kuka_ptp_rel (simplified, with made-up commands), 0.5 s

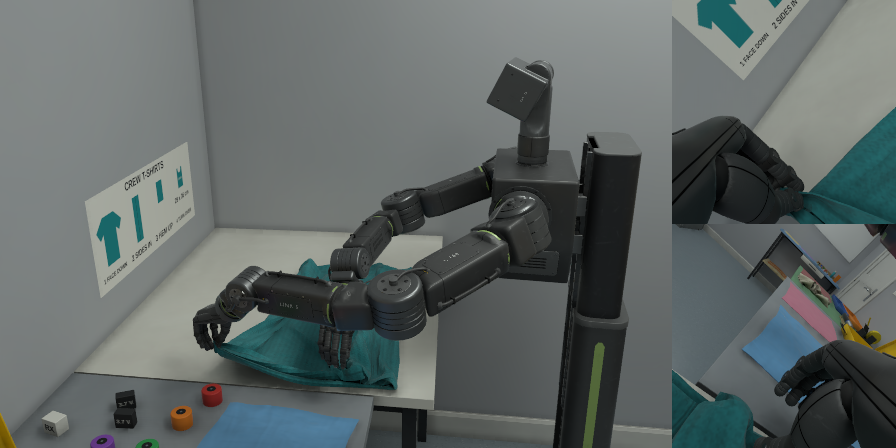R joints 72 -15 -90 67 82 -40 -14, 402 309 64, 0 19 -98, -1 98 19, 37, tips 13 15 104, 18 64 106, 4 64 105, -10 64 102, -23 66 91. L joints 68 52 -70 69 84 -42 -11, 669 340 87, 14 -5 -99, -92 36 -15, 0, tips 12 -32 104, 18 -41 105, 3 -40 106, -11 -38 102, -23 -40 92. Torso joints 654. Base. Camera 105 1427 775, 25 -91 -34, -97 -25 -3

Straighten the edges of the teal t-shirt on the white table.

R: PTP_REL {A1 2.38, A2 2.43, A3 -2.59, A4 14.99, A5 -12.02, A6 -2.39, A7 19.42}
R: GRIP(37.0)
